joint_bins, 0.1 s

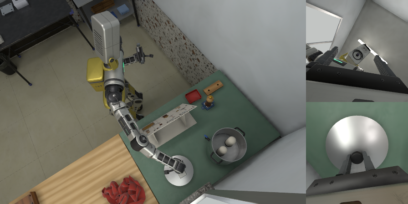R joints 75 66 -116 42 -62 60 125, 392 -627 45, 0 0 -100, -42 91 0, 34. L joints -32 -3 7 128 -28 82 3, 218 149 366, 10 -46 88, -10 87 47, 110. Torso joints 461. Base. Camera 354 -738 1525, -6 40 -92, 99 -8 -10

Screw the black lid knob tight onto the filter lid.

130 129 126 131 127 127 160 55 128 128 128 128 128 128 128 255 128 128 128 128
